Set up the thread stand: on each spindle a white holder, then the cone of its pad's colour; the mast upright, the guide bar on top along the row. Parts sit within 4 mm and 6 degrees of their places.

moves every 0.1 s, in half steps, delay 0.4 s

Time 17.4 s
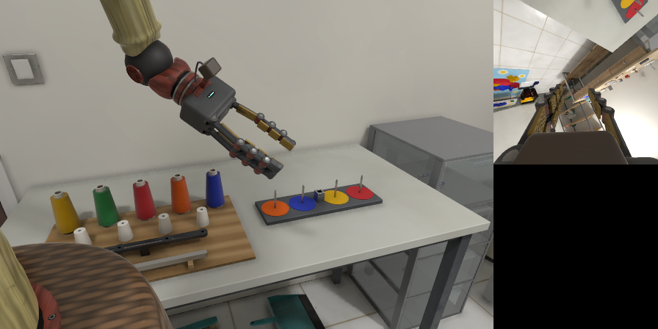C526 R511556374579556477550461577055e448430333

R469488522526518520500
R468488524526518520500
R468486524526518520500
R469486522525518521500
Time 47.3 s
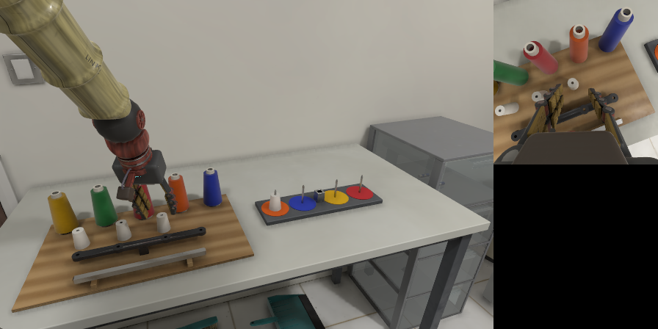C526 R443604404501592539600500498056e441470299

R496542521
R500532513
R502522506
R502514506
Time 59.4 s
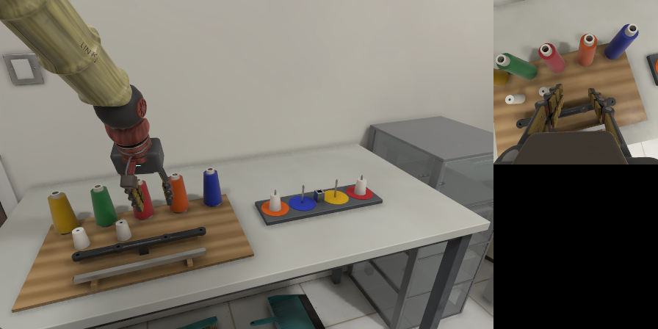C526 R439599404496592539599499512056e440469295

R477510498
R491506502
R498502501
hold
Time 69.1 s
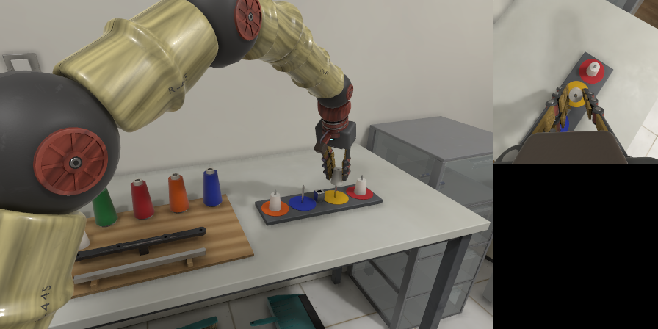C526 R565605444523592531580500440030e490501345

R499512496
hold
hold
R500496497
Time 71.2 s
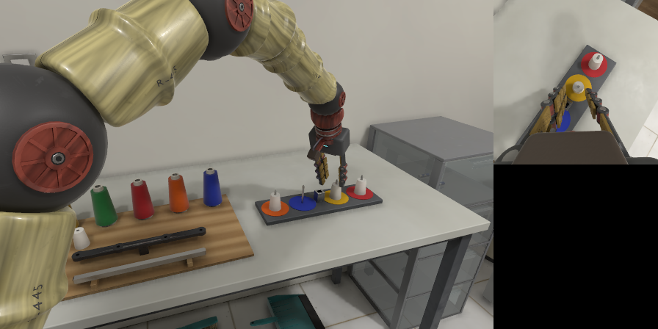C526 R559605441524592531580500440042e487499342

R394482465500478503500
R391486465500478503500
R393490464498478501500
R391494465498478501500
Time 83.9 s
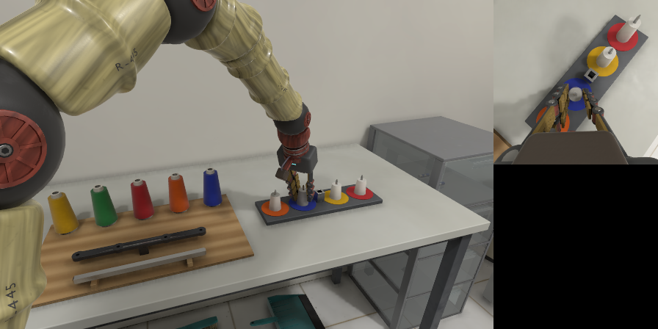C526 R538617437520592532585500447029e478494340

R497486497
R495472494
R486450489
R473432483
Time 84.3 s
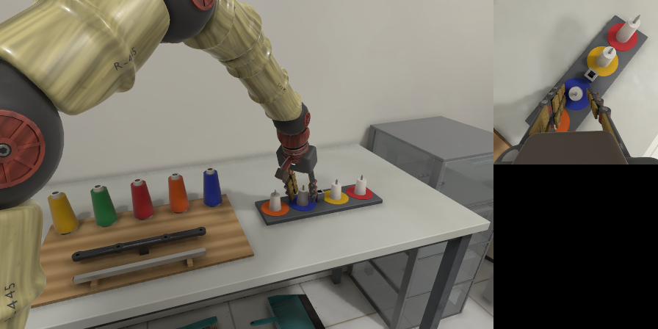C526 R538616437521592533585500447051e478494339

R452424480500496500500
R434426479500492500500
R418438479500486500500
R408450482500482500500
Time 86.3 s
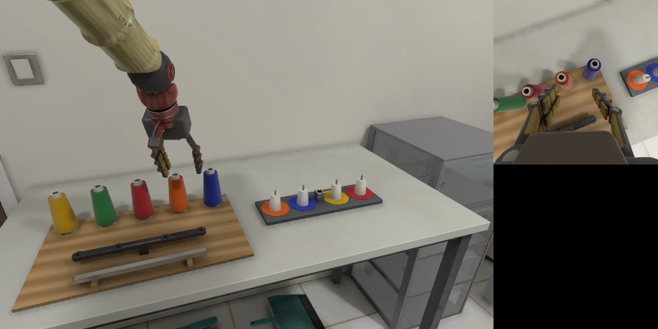C526 R454586423502591541600499497072e443470305

R438502494
R458506499
R477508501501498502500
R491506502
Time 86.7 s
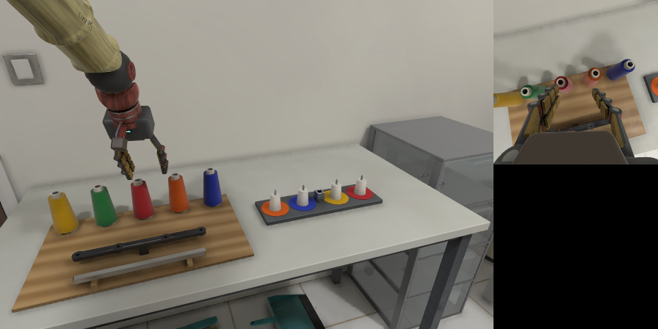C526 R433585420497591540600500509072e439469301

R500502500
R502500499
hold
hold
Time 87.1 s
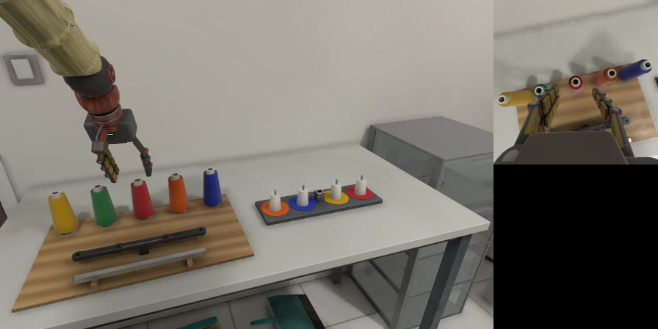C526 R424587420496591540599499511072e437469302

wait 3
R504498499
hold
hold
R502496499
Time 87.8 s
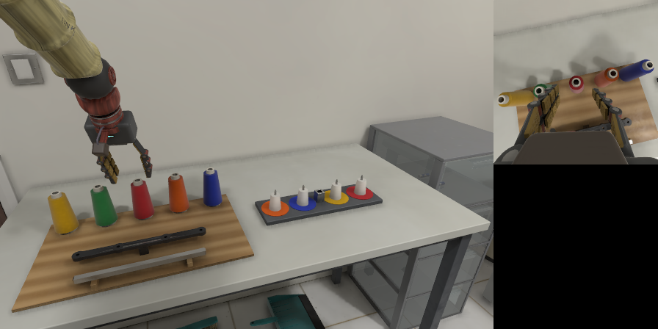C526 R424587420496591541599500511072e437469303

hold
R502498499
R501508502
R501520507
R501540514
R502554522
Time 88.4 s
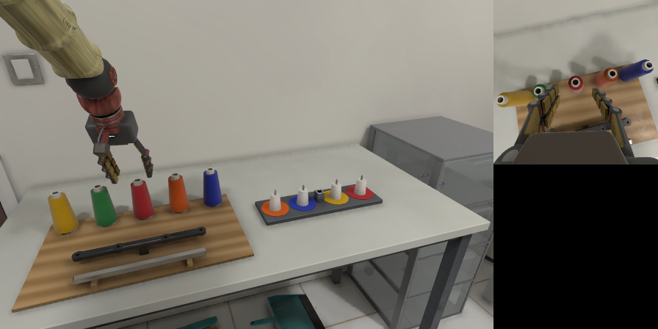C526 R425587420496591541599500511072e437469303

R501556523
R499550521
R500538516
R500528510
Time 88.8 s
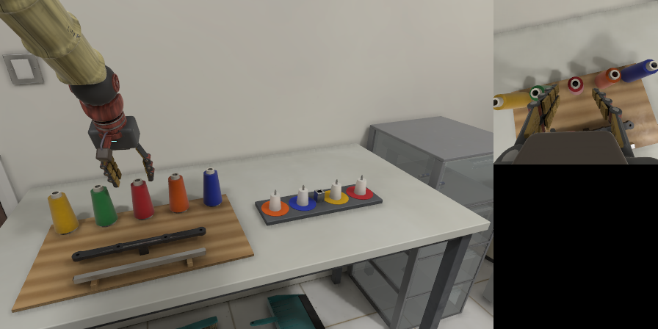C526 R425592422496591540599500511072e437471307

R501518507
R499512506
hold
hold
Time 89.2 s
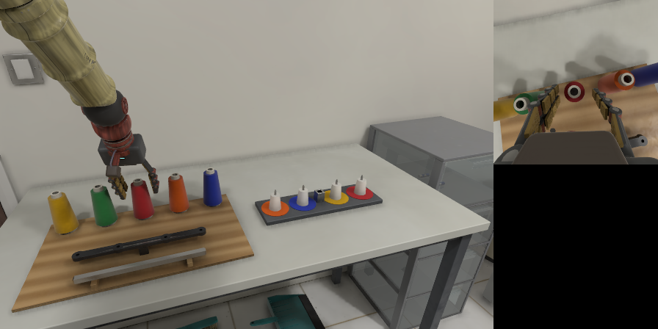C526 R424604427496591540599500511072e436475317

hold
hold
R502498499500500500469
hold
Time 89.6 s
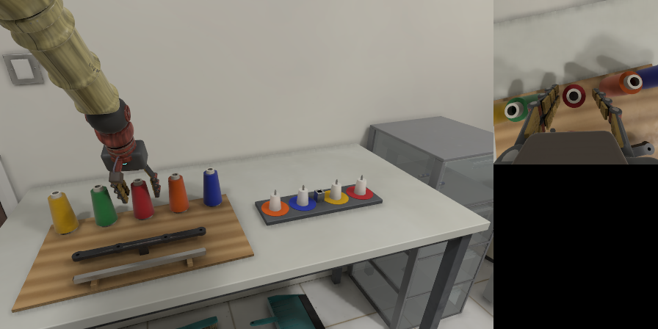C526 R424608429496591540599500511072e436477320

hold
hold
hold
hold
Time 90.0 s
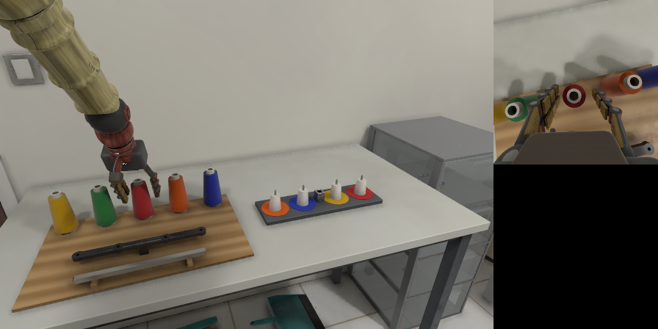C526 R424608429496591540599500511072e436477320

hold
hold
hold
hold
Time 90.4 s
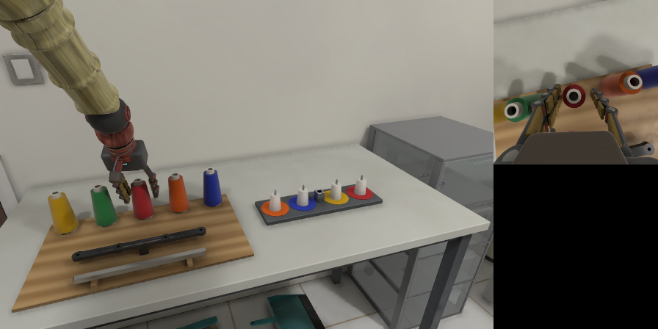C526 R424608429496591540599500511060e436477320

R500496497500500500492
R500488497
R502476499
R503456500
R504436499
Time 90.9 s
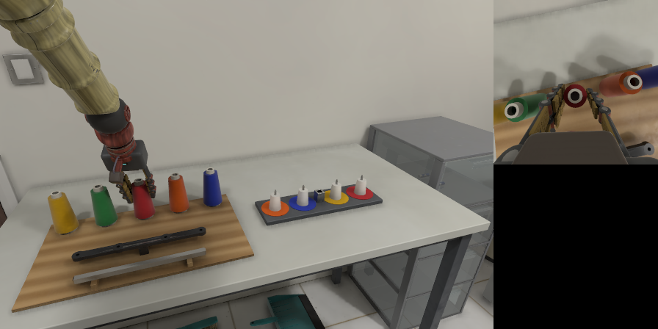C526 R424608429496591540599500511047e436477320

R512414498500504500500
R521400501500508500500
R537396504498510501500
R552400507498514501500
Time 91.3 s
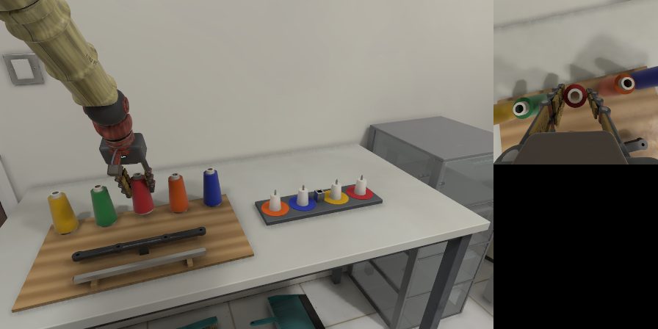C526 R424602429496591540599500511046e436475318

R570414510500516500500
R583426513502516499500
R593440512500516500500
R601454513500516500500
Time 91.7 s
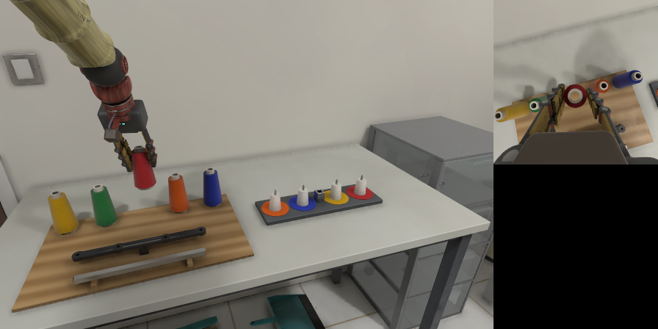C526 R430581429498591540600500505046e438470309

R607468514502516499500
R609478514500518497500
R608486512500518497500
R609494514502516499500
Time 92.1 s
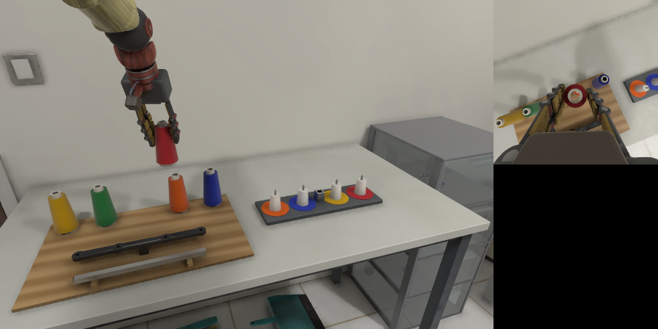C526 R448567432502592540600501493046e441468305

R611502513502516499500
R610506511500516497500
R608510512500516497500
R607512514502518499500
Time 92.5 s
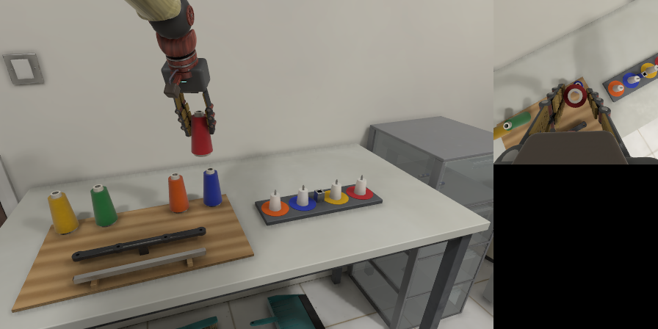C526 R472563435507591540598500481046e446468308

R607514514502518499500
R607516514500516497500
R605520512500516497500
R605520512500516497500
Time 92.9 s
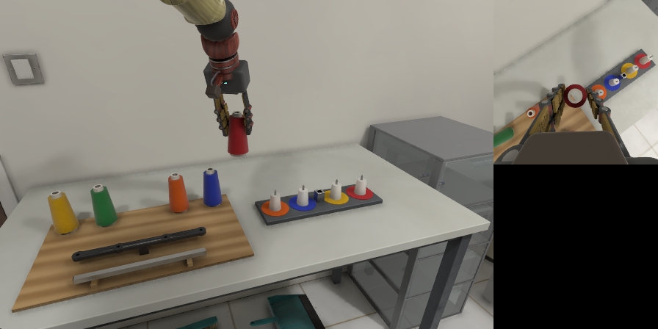C526 R496565438512592538595500470046e453471316

R605520512502516499500
R605518512502516499500
R605518512502516499500
R607518514500516497500
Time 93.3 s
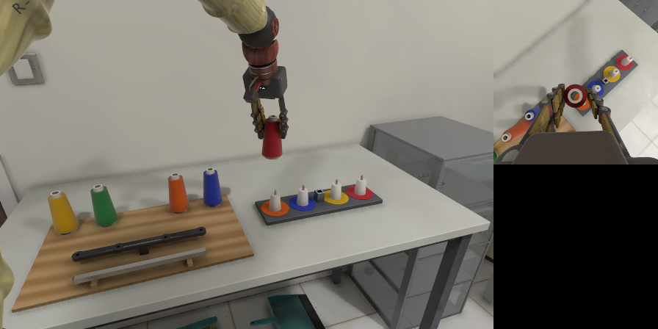C526 R519570442516592536591500459046e462476324

R607520514500516497500
R605518512502516499500
R605518512503516497500
R604516513502514496500
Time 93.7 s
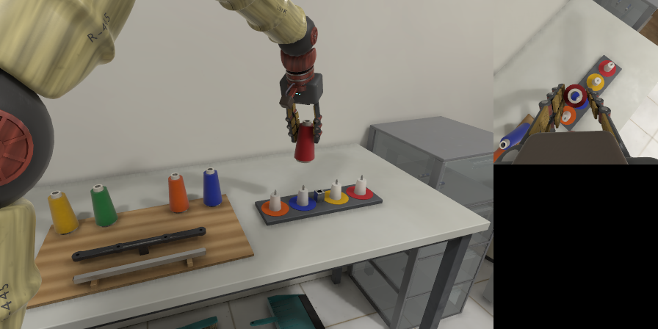C526 R543574445520592534586500448046e473483333

R595516513500510497500
R586516510502506499500
R565514507
R544510503
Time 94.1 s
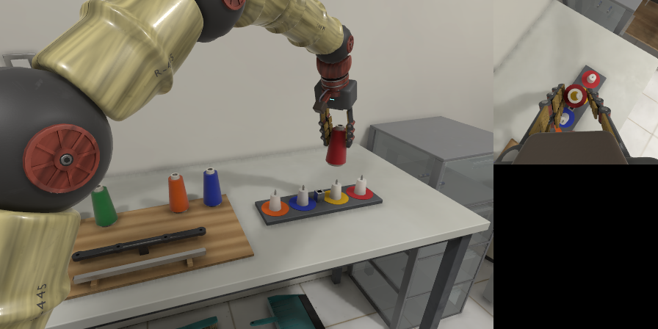C526 R566579448525592532579500439046e486494341

R521504501
R507504499
R502502499
R500502497
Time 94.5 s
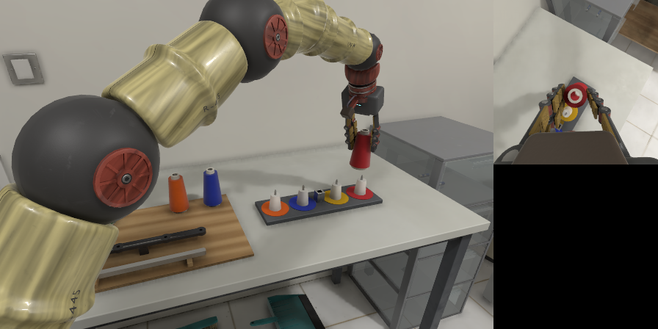C526 R583584450526592531577500436046e497506348

hold
hold
hold
hold
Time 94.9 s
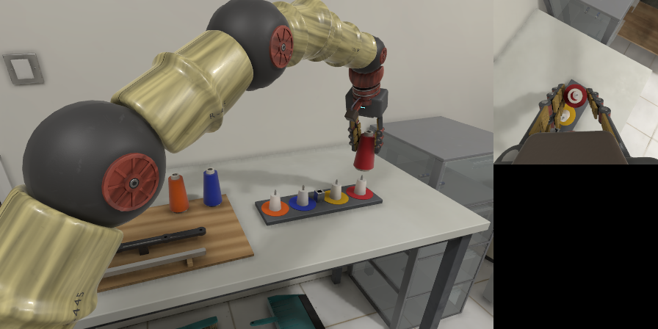C526 R585585451527591531577500436046e499509349

hold
R496494495
R493494495
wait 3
R501508494
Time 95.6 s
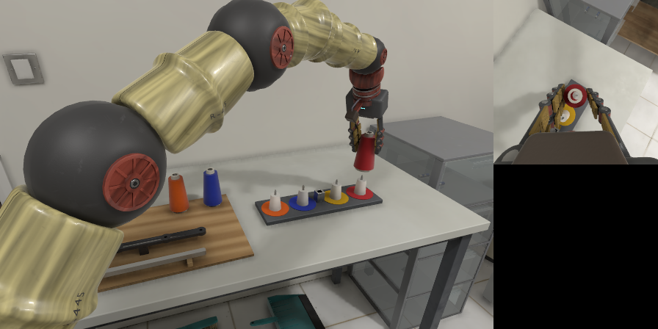C526 R586586451526591531577500436046e499509349

R502524493500502500500
R501538494
R500544497500500500500
R497546497
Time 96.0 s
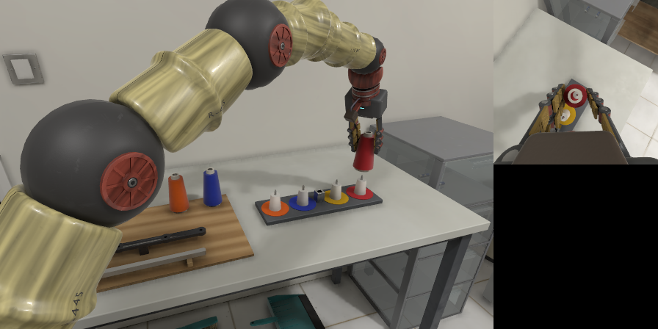C526 R585585450526591531577500436046e499509349

R497544497500500503500
R497540497
R499534496
R499524496
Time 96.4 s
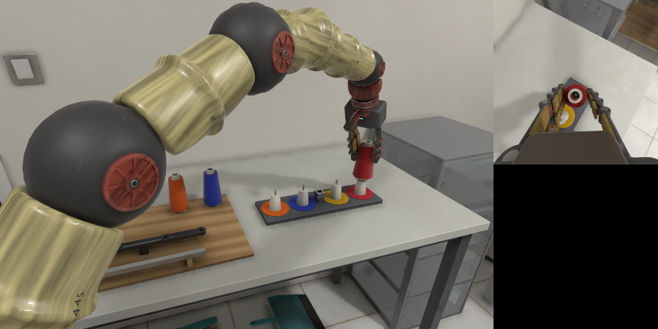C526 R586594450526591531576500435046e500511349

R497512497
R497502497
R497498497
hold
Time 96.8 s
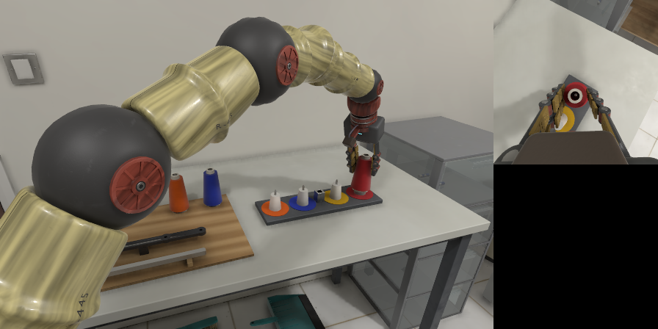C526 R586604450525592530576501435046e501515351

hold
R497496497500500500525
hold
hold
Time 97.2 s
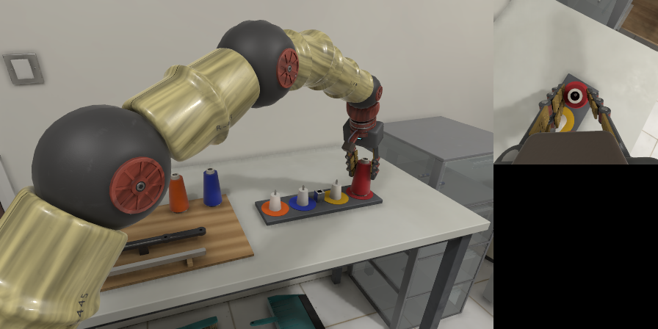C526 R586606450525592530576501435046e501515351

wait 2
R500492497
R496484495
R494470492
R483448488
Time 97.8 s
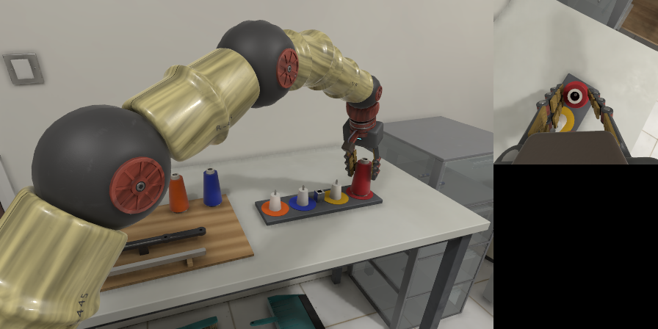C526 R585606450525592530576500435056e501515351

R472430484
R450424476500498500500
R432428473500494500500
R416436473500490500500
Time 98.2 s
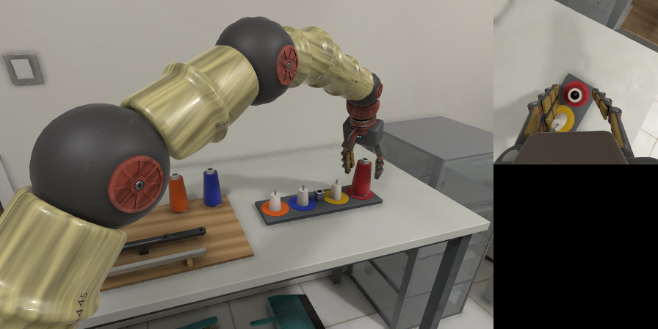C526 R585604449525592530576500435072e501514350

R406448473500488500500
R400462473498484501500
R399468474498482501500
R397476475498480501500
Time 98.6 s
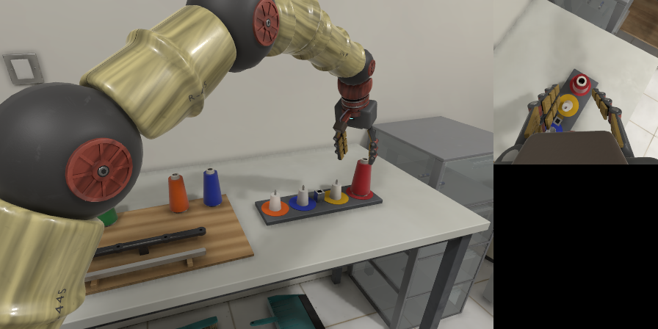C526 R575589445525592531577500437072e493501344

R396480474498480501500
R394484475498480501500
R394486475500480503500
R394492475500480503500
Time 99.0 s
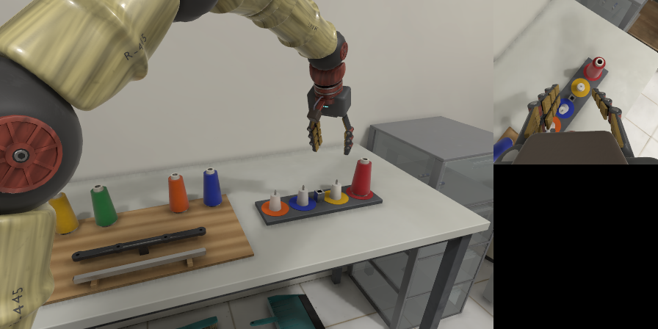C526 R554580440522591534584500446072e480487334

R393494476498480501500
R393496476498482501500
R393496476501482502500
R393498476501480502500
